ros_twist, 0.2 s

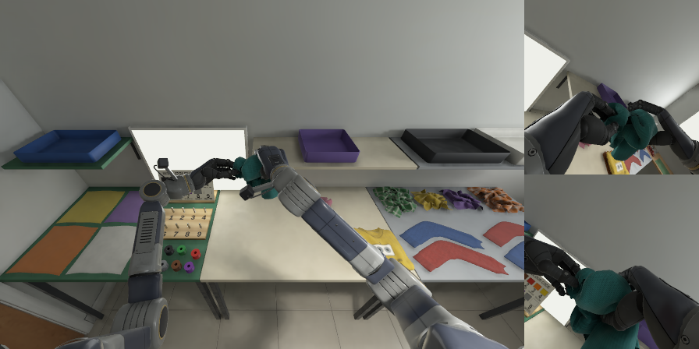R 603 6 1290, 62 22 -76, 73 20 65, 35, tips 15 21 124, 21 71 125, 4 72 125, -13 71 122, -28 73 110. L 587 85 1280, -9 -99 -8, -99 10 -8, 0, tips 17 -46 121, 22 -61 126, 4 -59 124, -12 -55 122, -28 -57 109. Base. Head 0 40. Camera 120 0 1662, 77 0 -64, 0 -100 0

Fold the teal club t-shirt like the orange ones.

right_twist: {linear: {x: -0.010, y: -0.078, z: -0.035}, angular: {x: 0.02, y: 0.33, z: 0.07}}
right_gripper: {position: 0.055}
right_thumb: {thumb_x: -0.003, thumb_y: -0.040, thumb_z: -0.004}
right_index: {index_x: 0.000, index_y: 0.019, index_z: 0.000}
right_middle: {middle_x: 0.000, middle_y: 0.020, middle_z: 0.001}
right_ring: {ring_x: 0.001, ring_y: 0.026, ring_z: 0.000}
right_little: {little_x: -0.001, little_y: 0.026, little_z: -0.002}
left_twist: {linear: {x: -0.006, y: -0.031, z: 0.029}, angular: {x: 0.22, y: -0.19, z: 0.03}}
left_gripper: {position: 0.000}
left_thumb: {thumb_x: 0.000, thumb_y: 0.000, thumb_z: 0.000}
left_index: {index_x: 0.000, index_y: 0.000, index_z: 0.000}
left_middle: {middle_x: 0.000, middle_y: 0.000, middle_z: 0.000}
left_ring: {ring_x: 0.000, ring_y: 0.000, ring_z: 0.000}
left_little: {little_x: 0.000, little_y: 0.000, little_z: 0.000}
cmd_vel: {linear: {x: 0.000, y: 0.000}, angular: {z: 0.00}}
head: {pan: 0.00, tilt: 0.00}
